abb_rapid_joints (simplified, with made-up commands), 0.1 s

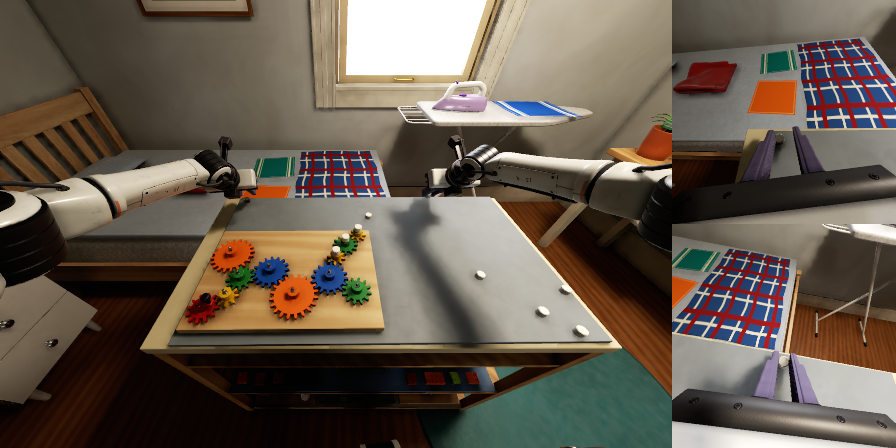R joints 90 42 -111 59 -100 36 32, 743 -387 49, 64 -4 -76, -6 -100 0, 19. L joints 87 20 -107 47 -112 39 48, 796 223 59, 70 3 -72, 4 -100 0, 33. Torso joints 317. Base. Camera 152 -9 490, 73 -8 -68, -10 -99 0
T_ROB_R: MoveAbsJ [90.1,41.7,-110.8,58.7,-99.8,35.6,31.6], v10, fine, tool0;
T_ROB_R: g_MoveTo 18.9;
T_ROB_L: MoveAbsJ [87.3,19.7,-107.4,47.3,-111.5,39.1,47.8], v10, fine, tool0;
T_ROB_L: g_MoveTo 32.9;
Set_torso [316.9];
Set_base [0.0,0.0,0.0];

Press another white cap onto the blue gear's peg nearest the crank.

T_ROB_R: MoveAbsJ [93.5,44.3,-111.8,68.6,-102.8,37.4,34.7], v400, fine, tool0;
T_ROB_R: g_MoveTo 0.0;
T_ROB_L: MoveAbsJ [87.2,19.7,-107.4,47.2,-111.5,39.1,47.8], v10, fine, tool0;
